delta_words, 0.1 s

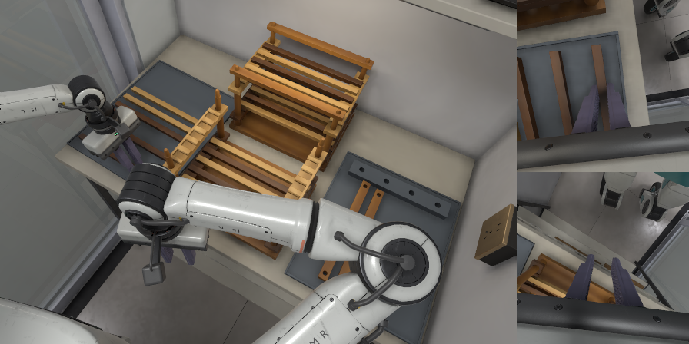R -121 660 204, 0 100 0, -100 0 9, 31. L -291 824 491, 18 98 -11, -52 0 -85, 15. Base. Camera 846, 3 86 51, 100 -4 0

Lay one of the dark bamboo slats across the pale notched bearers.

L up 18 close 15 B500500500
